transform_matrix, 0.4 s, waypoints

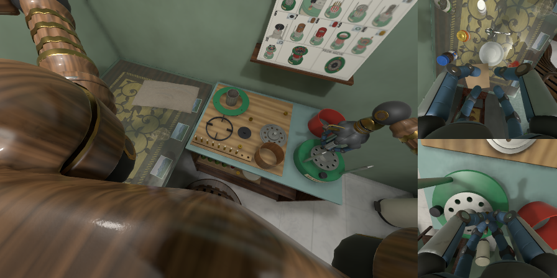R 574 -446 886, 0 -1 -100, 81 -59 0, 7, tips 0 -13 179, 14 0 179, 0 13 179, -13 0 179. L -7 732 1211, 0 0 -100, 88 -47 0, 50, tips 0 35 179, 35 0 178, 0 -35 178, -34 0 178. Base. Camera 91 23 1557, 39 16 -91, 37 -93 0
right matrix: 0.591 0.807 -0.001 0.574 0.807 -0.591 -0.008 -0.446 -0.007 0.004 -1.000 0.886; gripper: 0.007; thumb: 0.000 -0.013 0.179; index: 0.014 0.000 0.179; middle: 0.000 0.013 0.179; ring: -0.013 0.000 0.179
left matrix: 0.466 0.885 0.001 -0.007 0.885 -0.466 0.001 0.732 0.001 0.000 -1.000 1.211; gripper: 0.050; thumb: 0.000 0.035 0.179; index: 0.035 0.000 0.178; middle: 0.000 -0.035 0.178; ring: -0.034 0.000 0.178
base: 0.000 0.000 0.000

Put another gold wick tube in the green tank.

right matrix: 0.591 0.807 -0.001 0.573 0.807 -0.591 -0.008 -0.445 -0.007 0.004 -1.000 0.886; gripper: 0.012; thumb: 0.000 -0.016 0.179; index: 0.017 0.000 0.179; middle: 0.000 0.016 0.179; ring: -0.016 0.000 0.179
left matrix: 0.466 0.885 0.001 -0.007 0.885 -0.466 0.000 0.732 0.000 0.001 -1.000 1.211; gripper: 0.051; index: 0.035 0.000 0.179; middle: 0.000 -0.035 0.179; ring: -0.035 0.000 0.179
